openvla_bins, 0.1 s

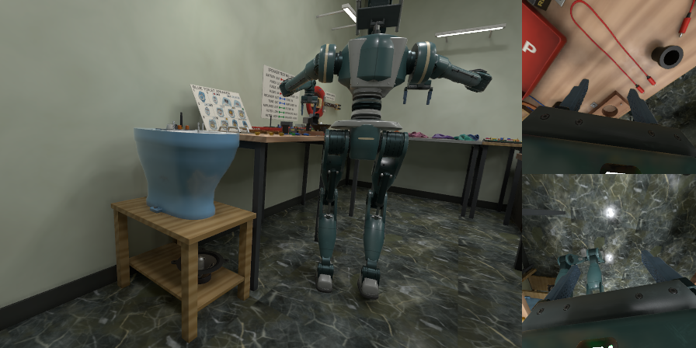R 894 -412 1511, -5 98 17, 96 9 -24, 110. L 331 -422 1846, -5 98 17, 99 7 -8, 71. Base. Camera 846, 5 -98 -18

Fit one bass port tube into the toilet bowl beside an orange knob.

128 128 128 128 128 128 255 128 128 128 128 128 128 164 134 125 127
